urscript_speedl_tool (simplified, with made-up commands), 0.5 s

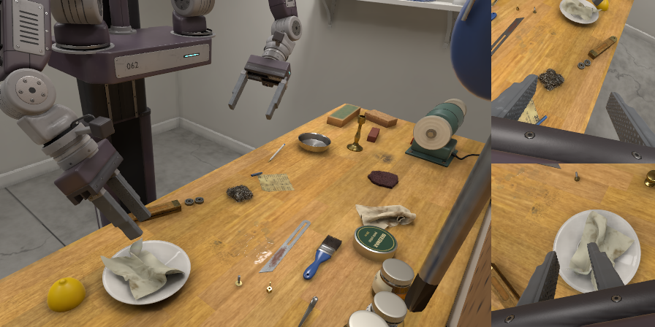R -164 399 480, 55 84 -3, -4 -1 -100, 39. L 33 311 841, -34 64 -68, -91 -5 41, 92. Camera 1395, 3 49 87, 100 -6 0

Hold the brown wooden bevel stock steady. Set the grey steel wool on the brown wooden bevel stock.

right: speedl(in_tool([-0.087, -0.121, -0.032, 0.37, -0.01, -0.56]), a=5)
right: rq_move(150)
left: speedl(in_tool([-0.001, -0.045, 0.191, 0.02, -0.35, 0.07]), a=5)
left: rq_move(58)
